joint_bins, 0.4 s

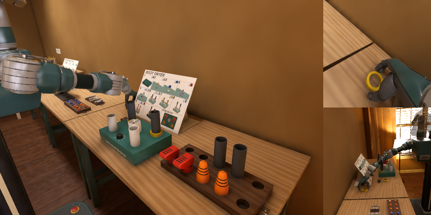R joints 72 -7 -92 47 51 -47 56, 660 213 19, -4 13 -99, 96 27 0, 70, tips 15 4 125, 24 89 126, 6 89 125, -10 40 66, -21 39 59. Torso joints 611. Base. Camera 0 -892 498, 60 71 -37, 75 -66 -5

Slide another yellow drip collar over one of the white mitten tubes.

127 127 128 127 128 129 128 169 128 132 128 127 125 128 128 124 128 128 128 128 128 128 128 128 128 128 128
